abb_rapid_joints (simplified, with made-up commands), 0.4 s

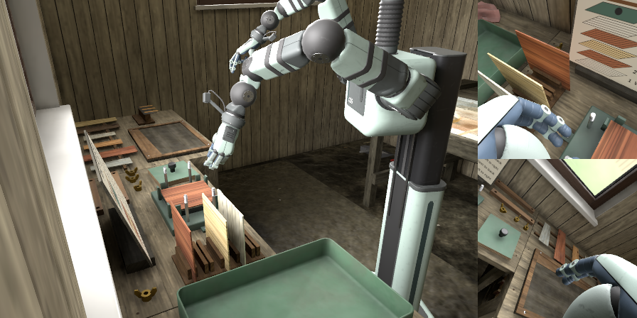R joints 157 -15 -62 117 -60 -17 -10, 437 -353 361, 0 0 -100, 100 0 0, 81, tips 13 -11 103, 20 89 104, 5 90 105, -9 34 56. L joints 123 16 52 94 65 -3 84, 588 138 207, 46 -42 -78, -8 -90 44, 21, tips 12 -22 104, 20 -56 106, 5 -56 106, -9 -34 55. Torso joints 748. Base. Camera 569 1078 611, -6 -92 -40, -100 8 -3
T_ROB_R: MoveAbsJ [156.6,-14.7,-62.4,117.0,-60.1,-16.9,-9.8], v10, fine, tool0;
T_ROB_R: g_MoveTo 80.6;
T_ROB_R: Set_thumb [12.6,-10.6,103.2];
T_ROB_R: Set_index [19.7,88.9,104.3];
T_ROB_R: Set_middle [5.4,89.6,105.3];
T_ROB_R: Set_ring [-8.6,33.6,55.7];
T_ROB_L: MoveAbsJ [123.4,16.2,51.8,93.6,65.0,-2.8,83.7], v10, fine, tool0;
T_ROB_L: g_MoveTo 21.4;
T_ROB_L: Set_thumb [12.1,-22.2,104.4];
T_ROB_L: Set_index [20.2,-56.2,105.7];
T_ROB_L: Set_middle [5.0,-56.3,105.6];
T_ROB_L: Set_ring [-8.5,-33.7,55.4];
Set_torso [748.4];
Set_base [0.0,0.0,0.0];

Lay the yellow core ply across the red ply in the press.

T_ROB_R: MoveAbsJ [156.6,-14.7,-62.4,117.0,-60.2,-17.0,-9.7], v10, fine, tool0;
T_ROB_R: Set_thumb [12.5,-10.3,103.3];
T_ROB_R: Set_index [19.8,89.0,104.3];
T_ROB_R: Set_middle [5.5,89.6,105.3];
T_ROB_R: Set_ring [-8.7,33.6,56.4];
T_ROB_L: MoveAbsJ [129.3,14.8,42.1,89.1,64.9,-6.2,45.9], v200, fine, tool0;
T_ROB_L: g_MoveTo 21.6;
T_ROB_L: Set_thumb [12.2,-22.0,104.4];
T_ROB_L: Set_index [20.2,-56.6,105.5];
T_ROB_L: Set_middle [5.1,-56.8,105.5];
T_ROB_L: Set_ring [-8.5,-33.8,54.9];
